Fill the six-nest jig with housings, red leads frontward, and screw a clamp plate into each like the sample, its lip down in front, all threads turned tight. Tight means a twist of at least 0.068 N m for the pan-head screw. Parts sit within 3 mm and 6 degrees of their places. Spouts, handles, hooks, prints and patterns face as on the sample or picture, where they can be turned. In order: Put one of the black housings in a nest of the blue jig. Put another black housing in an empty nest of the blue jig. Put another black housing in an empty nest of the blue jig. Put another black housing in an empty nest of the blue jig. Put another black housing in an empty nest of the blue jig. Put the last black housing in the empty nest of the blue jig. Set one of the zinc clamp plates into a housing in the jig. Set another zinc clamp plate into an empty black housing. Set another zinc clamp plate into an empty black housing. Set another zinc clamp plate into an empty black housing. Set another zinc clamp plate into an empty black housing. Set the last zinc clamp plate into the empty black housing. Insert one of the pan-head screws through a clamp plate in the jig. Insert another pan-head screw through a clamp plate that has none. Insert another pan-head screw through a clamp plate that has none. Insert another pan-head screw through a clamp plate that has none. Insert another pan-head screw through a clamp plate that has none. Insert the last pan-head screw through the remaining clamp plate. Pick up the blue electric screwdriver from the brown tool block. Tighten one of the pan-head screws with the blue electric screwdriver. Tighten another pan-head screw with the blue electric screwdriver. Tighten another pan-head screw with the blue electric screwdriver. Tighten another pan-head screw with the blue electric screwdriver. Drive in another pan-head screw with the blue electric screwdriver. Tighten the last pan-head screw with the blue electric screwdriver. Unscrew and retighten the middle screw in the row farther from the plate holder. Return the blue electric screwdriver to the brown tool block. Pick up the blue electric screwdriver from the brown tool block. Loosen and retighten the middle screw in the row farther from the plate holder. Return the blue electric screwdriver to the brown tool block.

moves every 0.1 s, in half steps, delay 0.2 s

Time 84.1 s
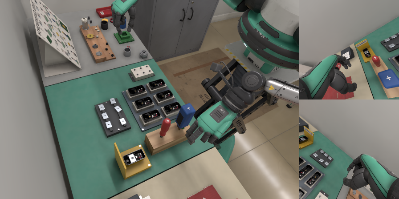C553 R489623422504600495416501445011t515528625i515564626m506543574r490540566l479539559e556580514 L555638321502600502584498555054t515488624i523419625m506419626r490460566l479460559e643565289

R506576425497506501500t500501499i500498499m500501500r500501500l500500501 L533526451500540504500e554532504
R505576427496506498500t501507499i501494499m500500499r500500499l500500499 L520526472499522502500
R505576427496508498500t501511497i501492497m500500497r500500497l500500498 L509520491500510500500
R503574426496508500500t501515495i502487495l501500497e463538415 L503508499
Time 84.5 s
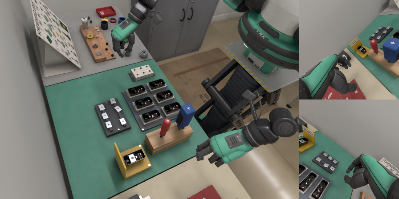C553 R490640406505600493414500449001t516534623i516556624m506544574r490541565l479539559e547587503 L564644308499600501598500521054t515488624i523419625m506419626r490460566l479460559e670575289

R506576425497506501500t499495502i499507502m500500502r500500502l500500501 Le471490495
R507574426497506501500m500500502r500500502
R509580427498508499500t499493502m500500502l500500502e479548405
R506572425496508500500m500500501r500500501e487540403
